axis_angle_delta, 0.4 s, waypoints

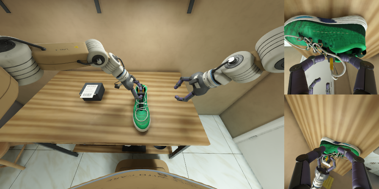R 424 -173 182, 39 42 -82, -91 1 -43, 31, tips 0 -25 146, 0 23 147. L 472 0 116, 1 -57 -82, 100 1 0, 32, tips 0 24 130, 0 -24 131. Base. Head 0 48. Camera 105 -1 521, 67 0 -75, 0 -100 0

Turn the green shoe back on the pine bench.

right position: 0.0 0.0 0.0; gripper: 3.2; thumb: 0.0 0.0 0.1; index: 0.0 0.0 0.0
left position: 0.0 0.0 0.0; gripper: 1.7; thumb: 0.0 -0.5 0.0; index: 0.0 1.0 0.0
base: 0.0 0.0 0.0
head: 0.0 -0.1
